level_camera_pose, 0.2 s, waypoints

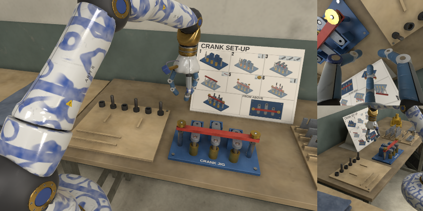R 95 395 692, 0 100 -1, -12 1 99, 42, tips 0 -29 147, 25 14 147, -25 14 147. Base. Camera 537, 0 54 84, 100 0 0
R524599423500600499488501599042t500500500i500500500m500500500 B500500500

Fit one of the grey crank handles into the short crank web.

R513600432500600499453501588042
